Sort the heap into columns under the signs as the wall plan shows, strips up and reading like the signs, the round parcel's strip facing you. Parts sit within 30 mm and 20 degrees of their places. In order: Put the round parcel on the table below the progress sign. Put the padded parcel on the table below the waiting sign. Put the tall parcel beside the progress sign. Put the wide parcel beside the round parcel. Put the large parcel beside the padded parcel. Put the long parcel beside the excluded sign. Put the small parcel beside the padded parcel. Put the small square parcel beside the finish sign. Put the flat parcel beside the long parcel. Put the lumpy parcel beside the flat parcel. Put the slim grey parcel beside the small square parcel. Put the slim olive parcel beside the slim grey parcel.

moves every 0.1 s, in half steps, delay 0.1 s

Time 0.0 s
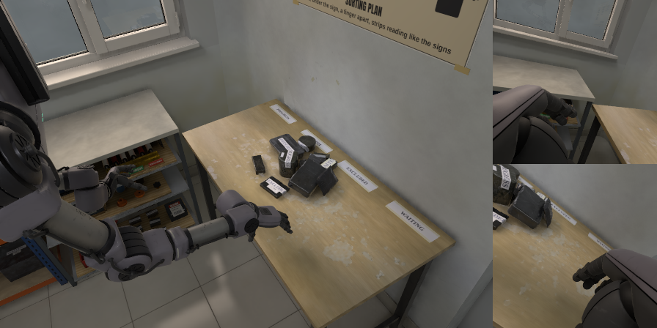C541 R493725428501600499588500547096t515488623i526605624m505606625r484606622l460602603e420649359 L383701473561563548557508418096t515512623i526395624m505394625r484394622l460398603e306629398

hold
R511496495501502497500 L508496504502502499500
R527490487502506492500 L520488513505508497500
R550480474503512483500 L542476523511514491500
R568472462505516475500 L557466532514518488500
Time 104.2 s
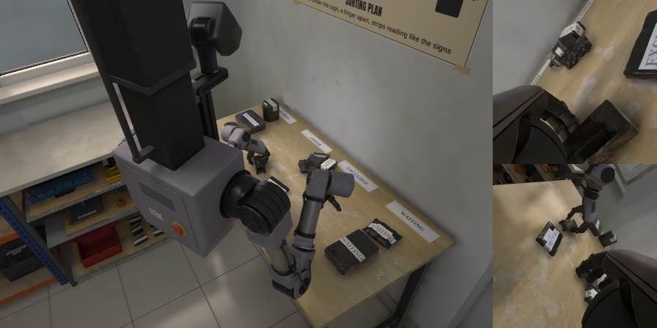C541 R547730466528594520451496587096t515478618i527615618m505616620r483615616l458611597e509738392 L486764557497598517401500484040t515481624i523427625m505426625r487427622l467431609e428733478

Li499508499m500505499
hold
hold
R501496502503496498500t501501500i500499501m500497502r500497502l502491506 L500482500
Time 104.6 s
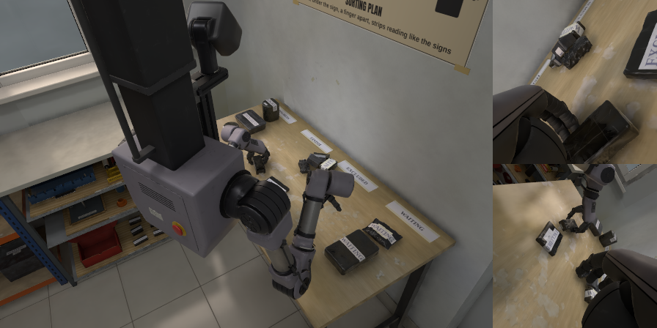C541 R547730466528594520451496587096t515478618i527615618m505616620r483615616l458611597e509738392 L486764557497598517401500484040t515481624i523427625m505426625r487426622l467432609e428733478

R503494501504490495500t501505502i500496503m500494504r501494504l503488508 L500460500
R508488502508484490500t500508504i499493505m500491505r501491505l503488507 L505432497496498501500
R511484502513478487500t500510505i499490505m500489503r501489503l502491505 L513416491489496502500
R512478504516470485500t500506503i499489504m500489501r501489502 L534424480474490505500
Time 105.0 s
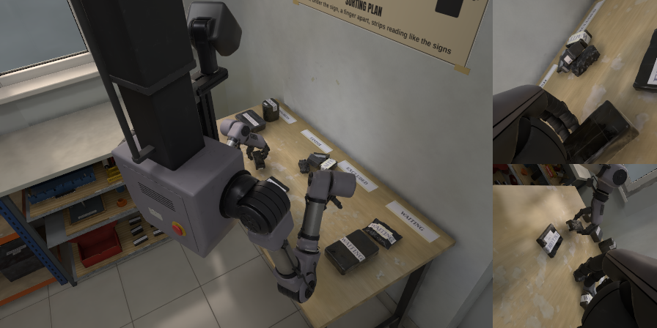C541 R548728467531591529442494581096t515485622i526608623m505606625r484606621l461597606e516737385 L487752556496599514402499482040t515481624i523427625m505426625r487426622l467432609e432731481

R515476505518464481500t500501500i499489502m500489500r501489500 L556442465458482509500
R518472505520462480500t500501500i499492501m500489500r501490500l500498501 L568454458448478513500
R518472505522460478500t500504501i499492500m500494500r500495500l501498501 L570458456446478512500
R518474505522460478500t500508502m500494500r500495500l501497501 L565460457446478512500
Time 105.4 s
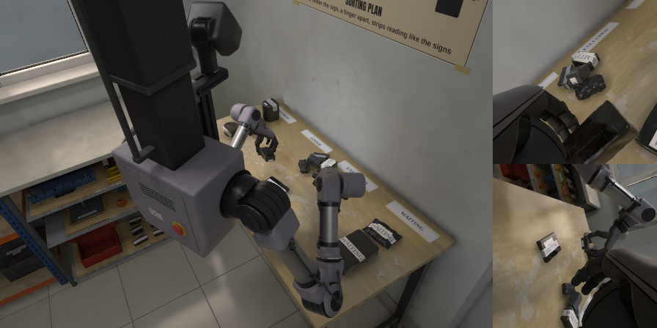C541 R552722468533581549421495562091t515489623i525595625m505593625r485593622l462593608e534727369 L500741547489597479406484471040t515481624i523427625m505426625r487426622l467432609e447721487

R518476505522460478500t500508501i500495500r500496500l501496501 L562462456447478511500
R518474505522460478500t500508501i500496500l501497501 L564462455447478511500
R519474507520462480500t500506500r500498500 L564464455447476511500
R519474507521462481500t500506500i500498500 L562466456449476510500
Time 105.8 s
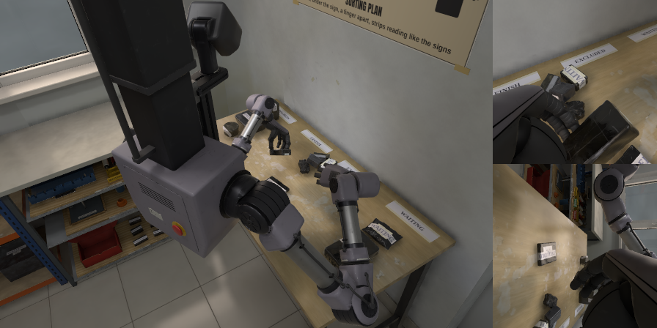C541 R555716470528567569407501537076t515499624i524590625m505590625r485590622l463589609e549712357 L513733536488581443413464467040t515481624i523427625m505426625r487426622l467432609e456711493

R517474508522460478500t500505500 L562466456447476511500t502485498r500503499
R520474506520462480500i500498500m500498500 L562466456447478511500
R520474508520462480500t500510500i500494500m500496500 L563466454447478511500
R520474508520460480500t499502500i500500501m500500501 L563466454449476510500
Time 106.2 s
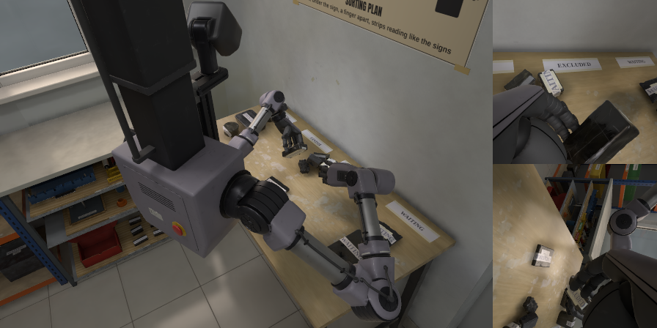C541 R559710472515552584401512511068t515505624i524587625m505588625r485589622l463589609e557702356 L527725526494553415422445471040t516481624i523426626m505427625r487427622l467432609e461703497

R520474508521460477500i500502500m500501500 L562468452447476511500
R522474507521460477500t500497500m500502500 L562468452447476511500
R520474508522462478500 L561466450447476511500
R520474508520462480500 L561468450447476511500
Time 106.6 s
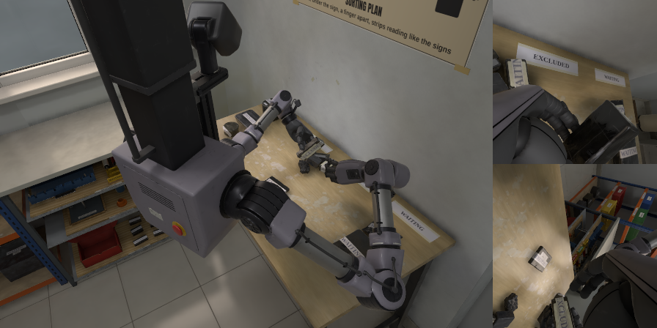C541 R562704474497537593405528485069t515505624i524588625m505589625r485589622l463589609e560702363 L540716515507517402431430483040t516481624i523426626m505427625r487427622l467432609e464699498

R520476508517462479500 L560470449447478511500
R518478510517468482500 L556472454453480509500
R515480509514474486500 L549474458458480509500
R511488505509482489500 L534482468469486508500
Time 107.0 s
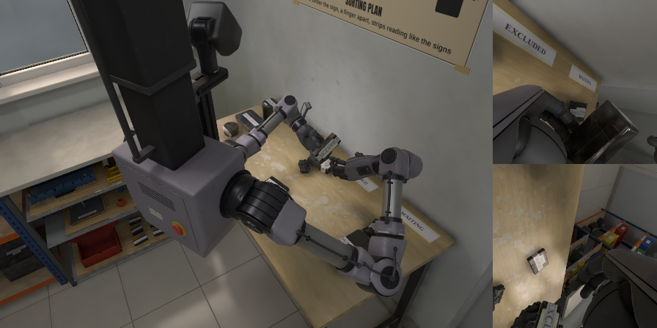C541 R565699476478527594415542468069t515505624i524589625m505589625r485589622l463589609e562704374 L553709505522484404438422499040t516481624i523426626m505427625r487427622l467432609e466700494

R507492503506486491500 L523488477479490504500
L512492492489494502500
hold
hold
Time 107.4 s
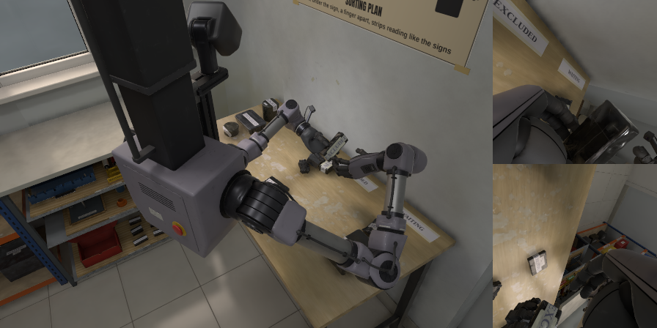C541 R566698476473525593419547464069t515505624i524589625m505589625r485589622l463589609e562704377 L556707502527475407439421504040t516481624i523426626m505427625r487427622l467432609e466701492

Lt500485497
R501500502
R501498504497502507500
R500498507493502512500
R502498511487504520500 L500500500
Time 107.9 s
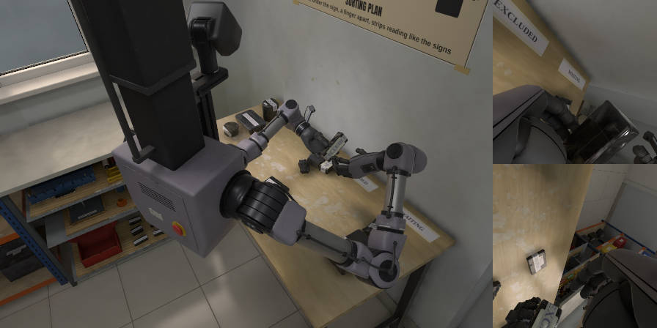C541 R566697477473526593417542464069t515505624i524589625m505589625r485589622l463589609e562705379 L556707502527475407439421504040t515481624i523426626m505426625r487427622l467432609e466701492

R503498515482506531500
R504496521478510539500
R504498524474510544500
R504496524473510546500
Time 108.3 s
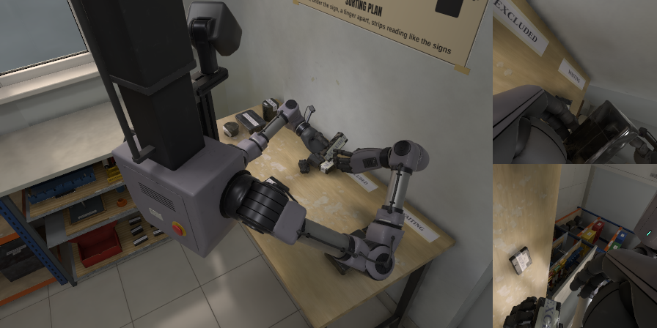C541 R567697481471533590407513465069t515505624i524589625m505589625r485589622l463589609e561706388 L556707502527475407439421504040t515481624i523426626m505426625r487427622l467432609e466701491

R504498524473510546500
R505498526473512546500
R505496526475512545500
R505498523475510545500
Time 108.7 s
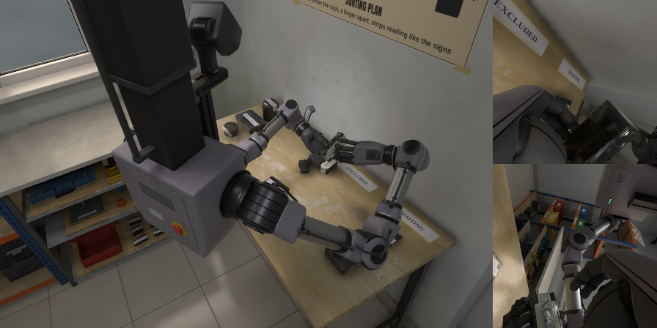C541 R567697486465540585407475473069t515505624i524589625m505589625r485589622l463589609e560707395 L556707502527475407439421504040t515481624i523426626m505426625r487427622l467432609e466701491

R505498523475510545500
R507498524472510545500
R505498526472510545500
R505498523473510546500
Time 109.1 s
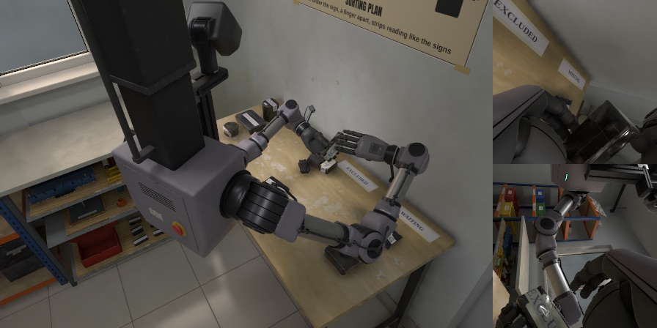C541 R568697491457544579420441488069t515505624i524589625m505589625r485589622l463589609e559708400 L556707502527475407439421504040t515481624i523426626m505426625r487427622l467432609e466701491

R504500524477510544500
R495506532480510535500
R486514540485508524500
R479518540493504512500
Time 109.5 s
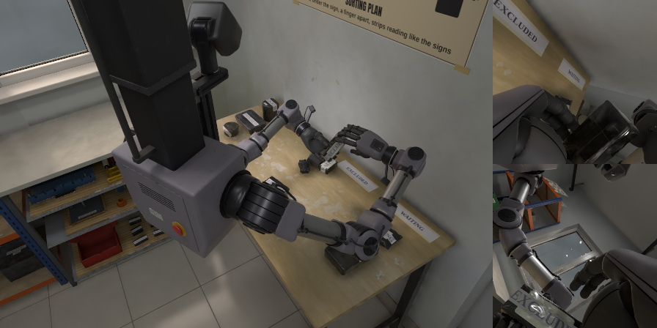C541 R567698497450543575438422504069t515505624i524589625m505589625r485589622l463589609e556711404 L556707502527475407439421504040t515481624i523426626m505426625r487427622l467432609e466701491

R477520537
R481516529500500500500
R485512522t500502500i500498500m500498500r500498500l501497500
R493506512t500505500i499494500m500495500r501495500l501494500
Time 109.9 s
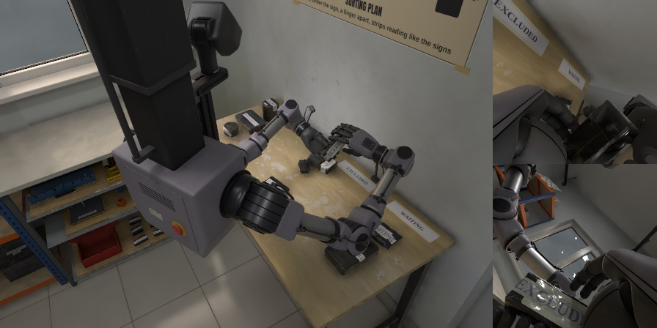C541 R562701504449543575439421504068t515506624i524588625m505589625r485589622l463588609e552713410 L556707502527475407439421504040t515481624i523426626m505426625r487427622l467432609e466701491

Rt500509500i499491500m500492500r501491500l502491500
R500500500t500511500i499490500m500490500r501490500l502491500
Rt500511500i499490500m500489500r501489500l502490500
Rt500510500i499489500m500489500r501489500l502490500
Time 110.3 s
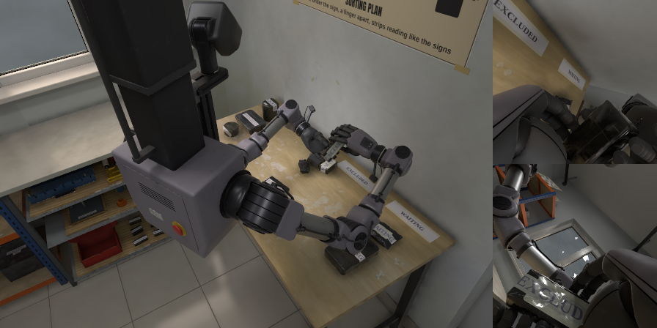C541 R562702504450543575439421504045t515517624i523577625m505577625r487577622l466576609e552713410 L556707502527475407439421504040t515481624i523426626m505427625r487427622l467432609e466701491

Rt500510500i499489500m500489500r501489500l501495500
Rt500502500i500499500m500501500r500499500
Rt500509498i500498499m500502499r500499500
Rt501515496i500496498m500501498
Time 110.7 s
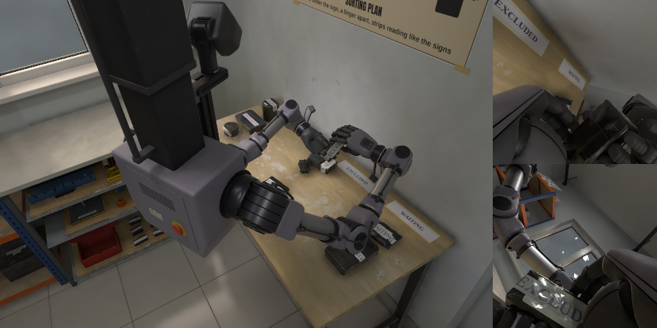C541 R562701504450543575439421504042t515518625i523574626m505575626r487573622l467571609e552713410 L556707502527475407440420504040t515481624i523426626m505426625r487427622l467432609e466701492

Rt501514497m500498499r500498499
Rt501515497i499491498m500494499r500497499l500499500
Rl501497500
Rr500498499
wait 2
Lt500493499i500504499m500502499r500501500
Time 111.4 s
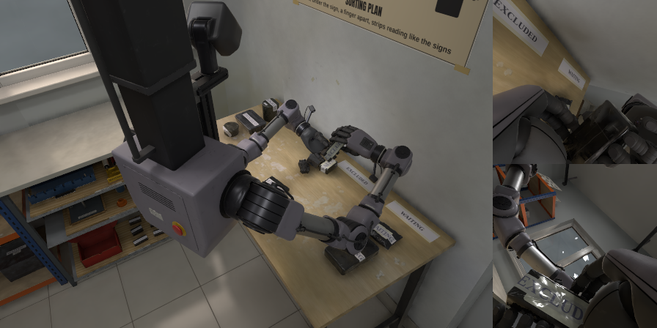C541 R562702504450543575439421504040t515519624i523574625m505574625r487573621l468568609e552713410 L556707502527475407439421504041t516482624i523426626m505426625r487427622l467432609e466701491

Lt501500500i500500501m500501500r500501500
Lt500501500i500499500m500499500r500499500l500499500
Lr500499500
Lt499500500i500499500m500499500r500498500l500498500
Lt500501500i500499500m500498500r500498500l500498500
Lt500505500i501495500m500495500r500495500l499495500
Lt500507500i501493500m500493500r499492500l498489500
Lt500505500l498489500
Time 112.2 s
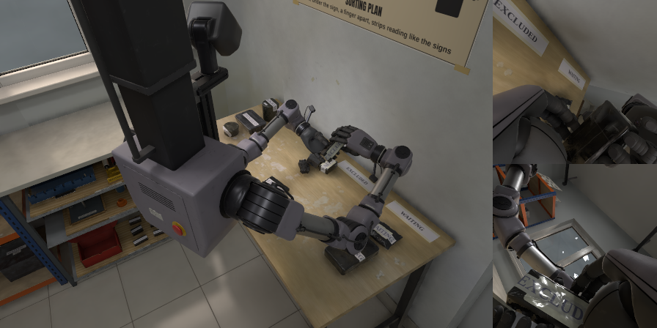C541 R562702504450543575439421504040t515519624i523574625m505574625r487573621l468568609e552713410 L556707502527475407439421504052t515487624i523420626m505420625r486421622l466425609e466701491

Lt500502500l498492500
Lr500499500
hold
L498502508
L492508524
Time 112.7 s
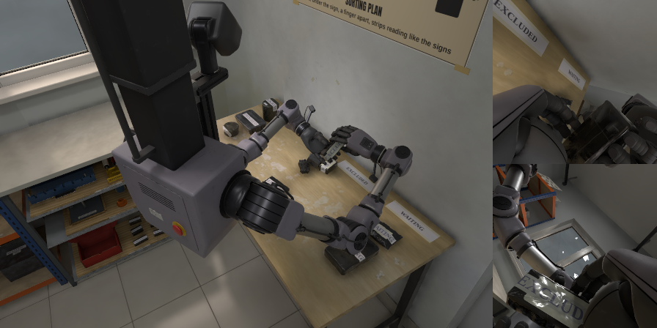C541 R562702504450543575439421504040t515519624i523574625m505574625r487573621l468568609e552713410 L556707502527475407439421504057t515489624i524417626m505418625r486417622l464417609e466701492

R501502502498504501500 L485514550
R502508503493508504500 L477518575502500499500
R505516504489516509500 L469516573507496496500
R509524506483526514500 L458508552515488490500
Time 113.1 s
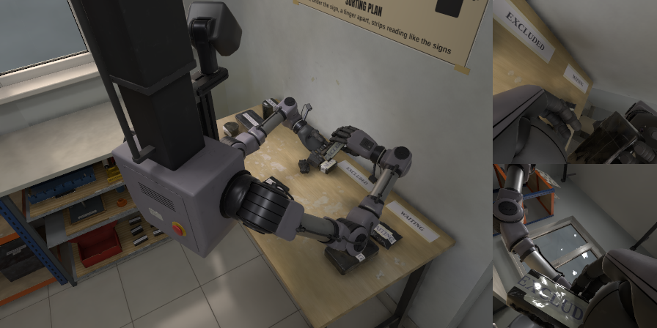C541 R563703505452544576441420509040t515519624i523574625m505574625r487573621l468568609e551715408 L552710514527476407439421503057t515489624i524417626m505418625r486417622l464417609e463695503

R511532505477536515500 L443504530526482485500
R511538505472542519500 L425500528536478481500
R512540511471544522500 L416496536543478481500
R513540516471546522500 L412496541548480482500
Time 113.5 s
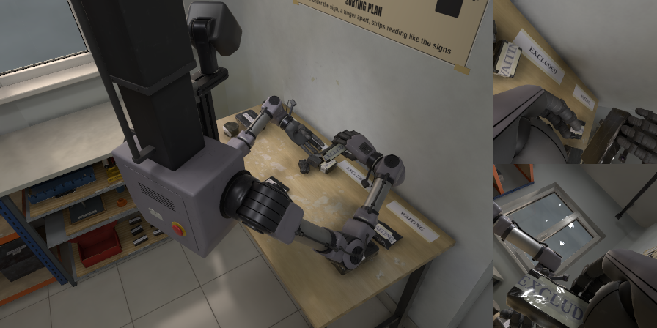C541 R566710506466553578457418538040t515519624i523574625m505574625r487573621l468568609e545722399 L539711522537492408432430478057t515489624i524417626m505418625r486417622l464417609e452713496

R513540516470546520500 L413496538552482485500
R513542513470548520500 L412496537556484487500
R514540514471548522500 L413496536556488490500
R515538516471548522500 L416496536556494494500
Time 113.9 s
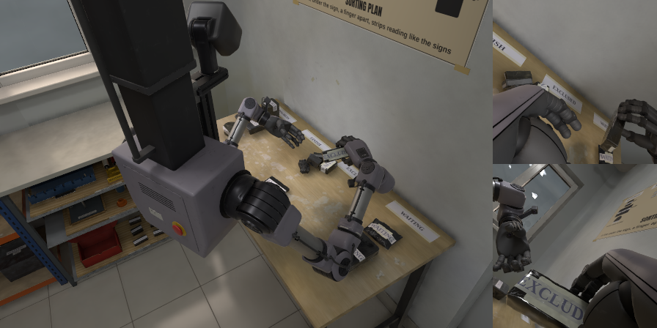C541 R569719509482566573486425564040t515519624i523574625m505574625r487573621l468568609e534729399 L521711530550523416431452446057t515489624i524417626m505418625r486417622l464417609e438723493

R515538516470548520500 L421496536555496497500
R515540516470548520500 L422494535558498500500
R515542516468548521500 L421496533557502503500
R517542518468548521500 L423496532557506506500
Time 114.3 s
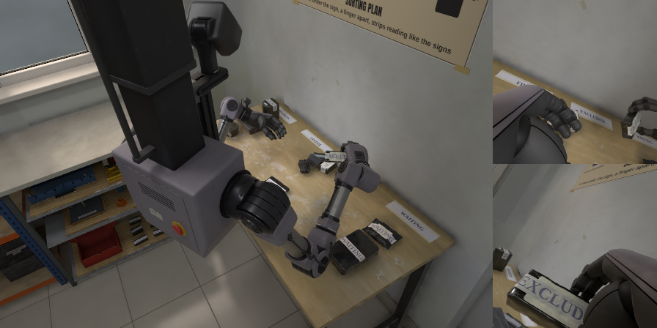C541 R573728512494578562521441578040t515519624i523574625m505574625r487573621l468568609e519733409 L504711538552554434432480429057t515489624i524417626m505418625r486417622l464417609e426727494

R517540518468548521500 L426498532557508506500
R517540518468546521500 L427498531556510509500
R518542517468546521500 L428498529554512510500
R519542518466548520500 L429498530555514511500
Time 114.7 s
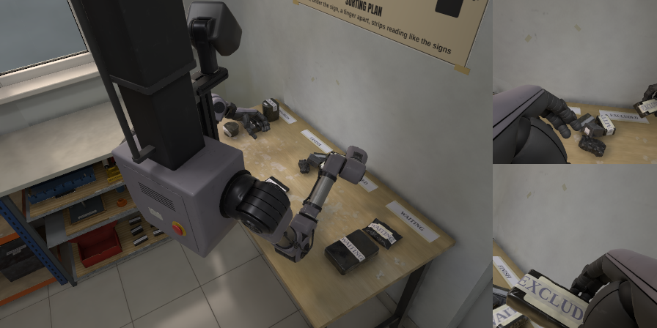C541 R577737514498590544554464576040t515519624i523574625m505574625r487573621l468568609e510731424 L488712546545579459428505430057t515489624i524417626m505418625r486417622l464417609e412729497

R518542519466548520500 L429500530554518512500
R517540518468546521500 L431500529552520514500
R515548516472542519500 L431500526550522515500
R513562513476534514500 L431502526550522517500
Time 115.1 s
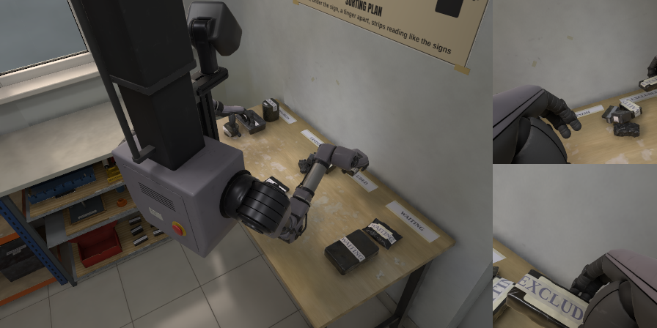C541 R581746517495597524581490558040t515519624i523574625m505574625r487573621l468568609e510724436 L473712553534594489419522446057t515489624i524417626m505418625r486417622l464417609e394726501

R510572508482524509500 L434502527549524516500
R502566503 L441502522543524515500
R500556500 L450502519535520513500
R500542500 L464502514523514509500
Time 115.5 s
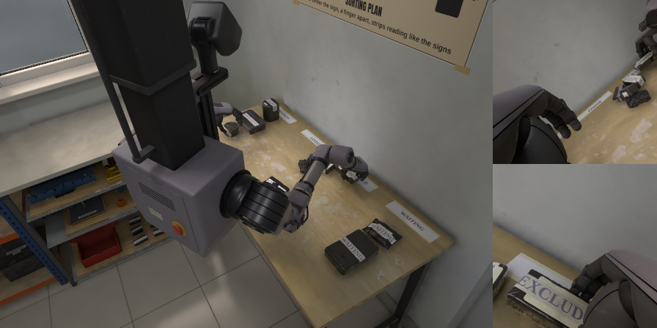C541 R582760518492598515588500547040t515519624i523574625m505574625r487573621l468568609e511722438 L459713559523596516409527469057t515489624i524417626m505418625r486417622l464417609e372718503

R502526499 L479502509512508504500
L493502504506504501500
hold
R500500500
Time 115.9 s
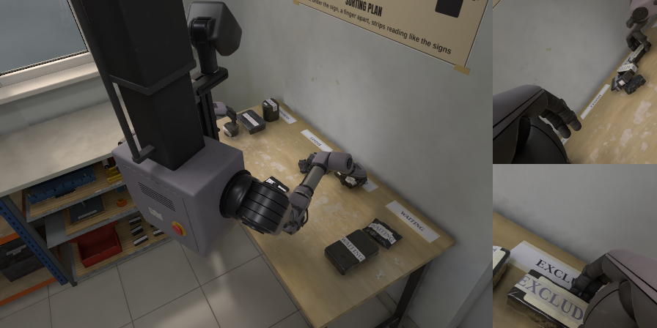C541 R582765518492598515588500547040t515519624i523574625m505574625r487573621l468568609e511722438 L455713561521595523406526477057t515489624i524417626m505418625r486417622l464417609e366714504

hold
Rt501508499i500495500m500497500r500499500
Rt500501500i500499500m500499500r500499500
Rt500499500i500501500m500501500r500501500l500501500 L500500500
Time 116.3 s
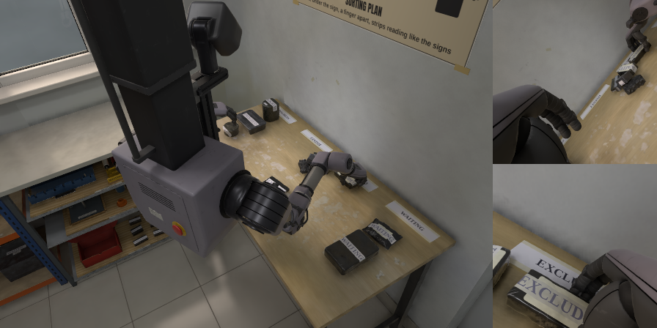C541 R582765518492598515588500547041t515519624i523574625m505574625r487574621l468568609e511722438 L455713561521595523406526477057t515489624i524417626m505418625r486417622l464417609e366714504

hold
Rt500500499i500501500m500501500r500502500l500502500
Rt500499500i500501500m500501500r500502500
Rt500496500i500504500m500504500r500505500l499505500
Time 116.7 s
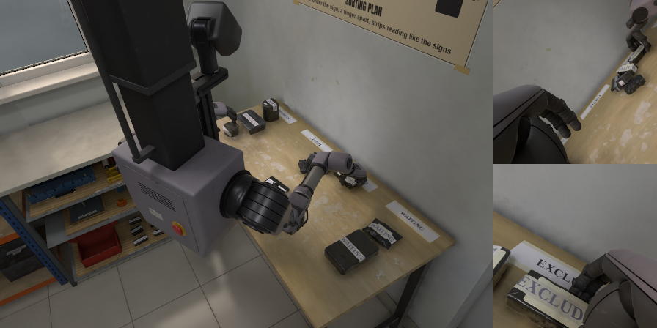C541 R582765518492598515588500547045t515517624i523576625m505575625r487575621l467570609e511722438 L455713561521595523406526477057t515489624i524417626m505418625r486417622l464417609e366714504

Rt500495500i501506500m500506500r499506500l498509500
Rt500496500l498511500
Rr500503500l498508500
hold
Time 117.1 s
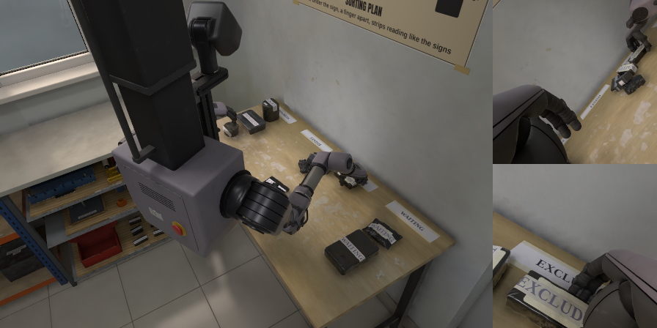C541 R582764518492598515588500547055t515512624i524582625m505581625r486581621l465581609e511722438 L455713561521595523406526477057t515489624i524417626m505418625r486417622l464417609e366714504

hold
R502494499
R501480497
R502460496
R504440495
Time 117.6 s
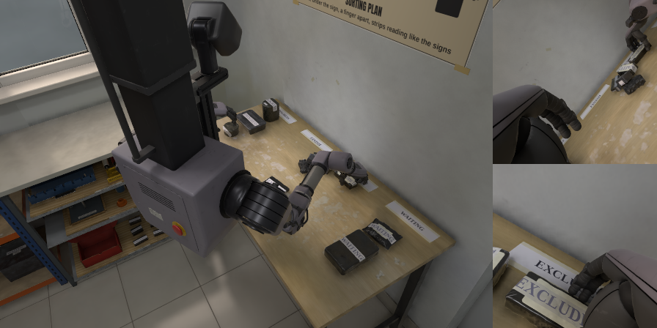C541 R582762518492598516588500547055t515512624i524582625m505581625r486582621l465582609e511722438 L455713561521595523406526477057t515489624i524417626m505418625r486417622l464417609e366714504

R504420495
R502404496
R500398500
R501410502
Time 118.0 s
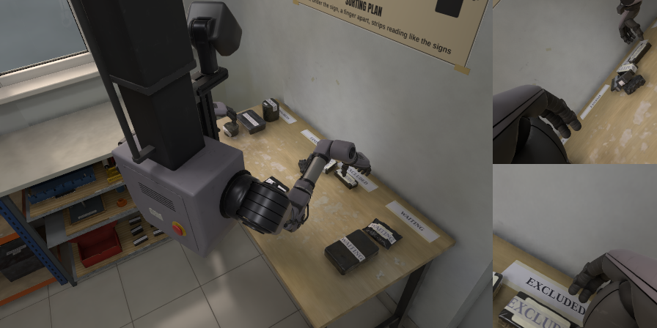C541 R583744517492598516588499547055t515512624i524582625m505581625r486582621l465582609e512720441 L455713561521595523406526477057t515489624i524417626m505418625r486417622l464417609e366714504

R499428503
R500450500
R500470500
R500488500
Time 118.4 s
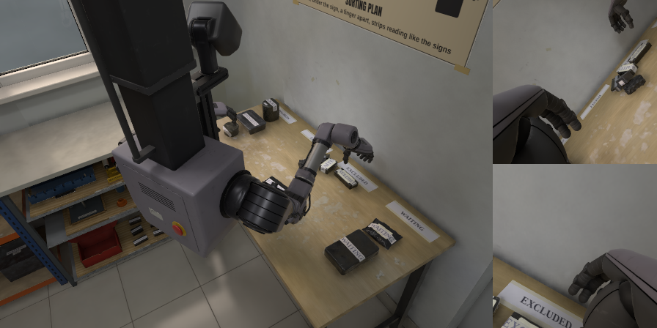C541 R583731517492598516588500547055t515512624i524582625m505581625r486582621l465582609e514716445 L455713561521595523406526477057t515489624i524417626m505418625r486417622l464417609e366714504

hold
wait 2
Ri500501500
Rt500495501i501506501m500504500r500495499l500499500
Rt500487501i501511501m500511501r502478491l503485499
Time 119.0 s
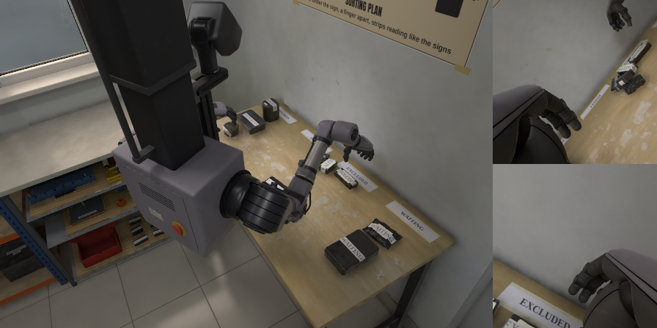C541 R583730517492598515588500547058t515510624i524584626m505582625r486581621l465582609e514716445 L455713561521595523406526477057t515489624i524417626m505418625r486417622l464417609e366714504

Rt500481500i502519500m500519501r503460468l507465487
Rt500482498i502517498m500520499r502466452l508458462
Ri501511498r501483461l505474453
Rr500497480l501492467
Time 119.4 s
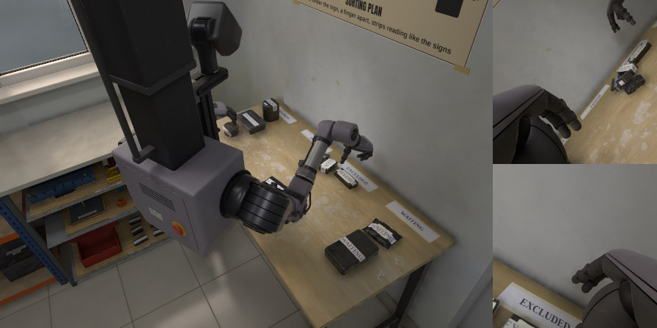C541 R583730517492598515588500547096t515489624i526603625m505604625r489540575l473536573e514716445 L455713561521595523406526477057t515489624i524417626m505418625r486417622l464417609e366714504

Rm500502500r500499493l500500489
Rr500501495l500501497
Rt500504501i500496501m500498500
R496504508501498502500t500505501i500496501m500499500
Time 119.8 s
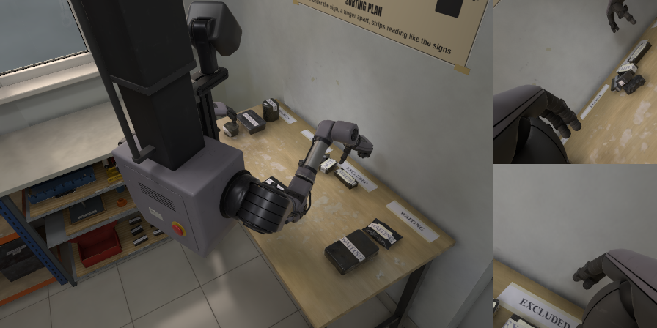C541 R583730517492598515588500547096t515489623i526605625m505606625r489540566l473538560e514716445 L455713561521595523406526477057t515489624i524417626m505418625r486417622l464417609e366714504

R489512519502494503500t500509503i500495502m500497501r500500499l500500498
R478522536506486506500t500501500i500499500m500497500l500500499
R468532553510480508500t500498500
R456544567514474510500r500500501l500500501
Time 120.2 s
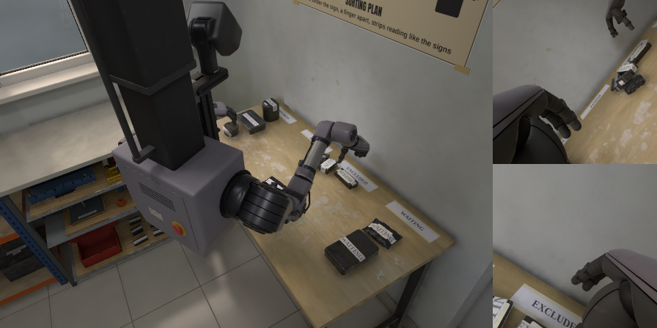C541 R578734524487597518584501555093t515493624i525601626m505602625r489540565l473538559e513715446 L455713561521595523406526477057t515489624i524417626m505418625r486417622l464417609e366714504

R451550578517470511500i500501500
R456556567514476510500
R465562552510484508500
R479554530507492503500
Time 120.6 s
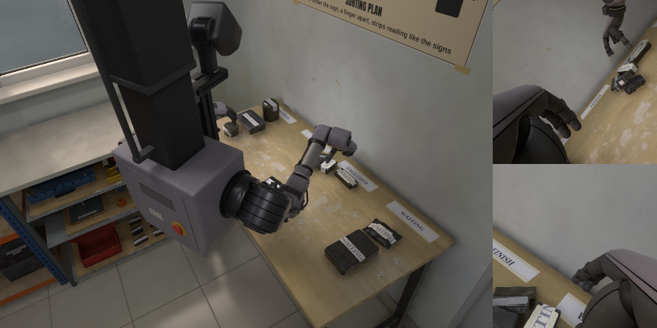C541 R569746538476594523573501568096t515492624i526602626m505602625r489540566l473538560e512714448 L455713561521595523406526477057t515489624i524417626m505418625r486417622l464417609e366714504

R488540515
R496524505
R498510501500500500500
hold
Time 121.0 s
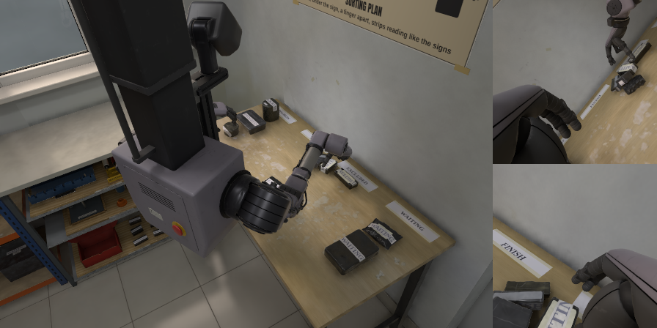C541 R567751540476594524572500570096t515492624i526602626m505602625r489540566l473538560e511714448 L455713561521595523406526477057t515489624i524417626m505418625r486417622l464417609e366714504

hold
R498508501
R497516502
R495526503
R494532506
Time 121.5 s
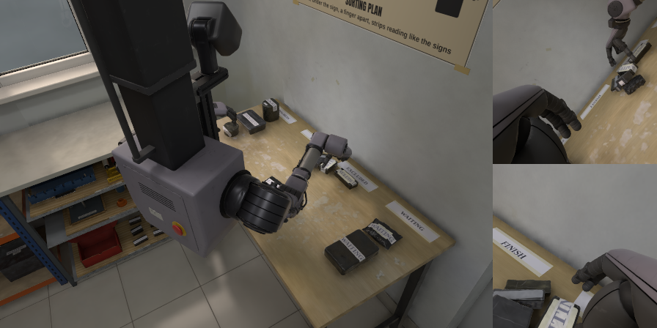C541 R567754541476594524572500570096t515492624i526602626m505602625r489540566l473538560e511714448 L455713561521595523406526477057t515489624i524417626m505418625r486417622l464417609e366714504

R493536507
R493532507
R494528506
R496522505
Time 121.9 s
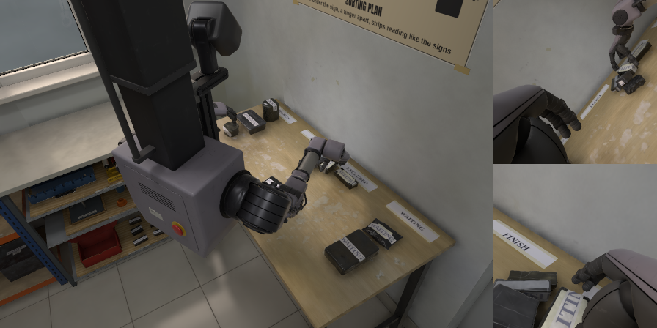C541 R565761542476594524572501570096t515492624i526602626m505602625r489540566l473538560e511714448 L455713561521595523406526477057t515489624i524417626m505418625r486417622l464417609e366714504

R498512501502500499500
hold
hold
Rt500502500i500499500m500498500
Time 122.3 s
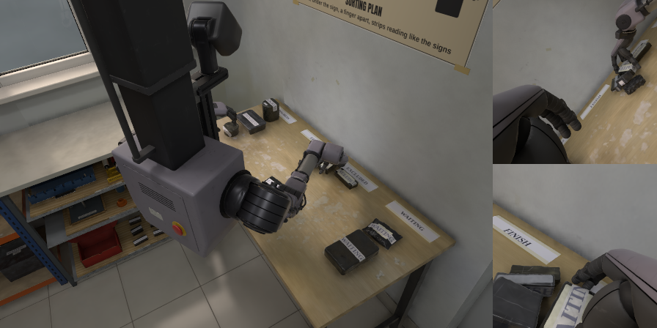C541 R565763542476594525572500570096t515492624i526602626m505602625r489540566l473538560e511714448 L455713561521595523406526477057t515489624i524417626m505418625r486417622l464417609e366714504

Rt500506500i500495500m500494500
Rt500509500i499492500m500491500
Rt500510500i499491500m500490500
Rt500510500i499490500m500490500
